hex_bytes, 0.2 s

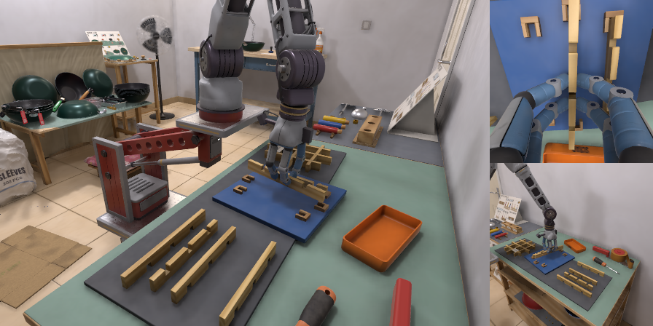R 106 331 633, -4 100 4, 62 -1 79, 4, tips 18 -8 147, 18 12 146, -18 11 146, -18 -9 146. Base. Camera 406, 2 43 90, 100 -4 0

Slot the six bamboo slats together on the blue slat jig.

80883984080A80D792FFF800800800800800800800800800800800800800800800
